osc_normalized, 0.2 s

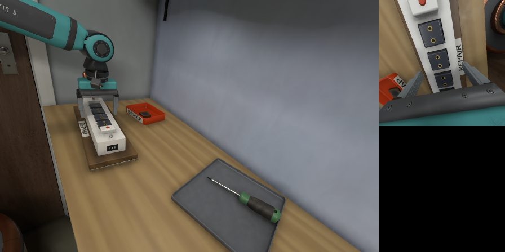R 559 205 88, 0 0 -100, -98 -20 0, 96. Camera 584 -435 389, 43 78 -45, 90 -39 19

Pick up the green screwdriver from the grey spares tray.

[0.000, 0.001, 0.104, 0.000, 0.000, 0.000, -0.75]
